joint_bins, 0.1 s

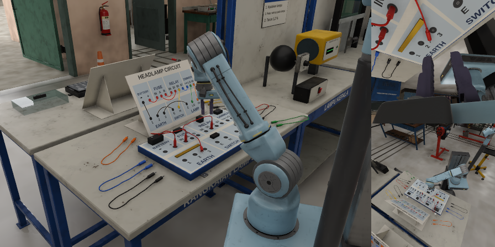R joints 21 39 -50 93 2 93 -39, 358 -377 143, -10 24 -97, -93 -38 0, 23. Torso joints 515. Base. Camera 112 801 666, 24 -87 -43, -96 -27 0

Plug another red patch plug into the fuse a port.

137 136 139 119 114 155 121 80 128 128 128 128
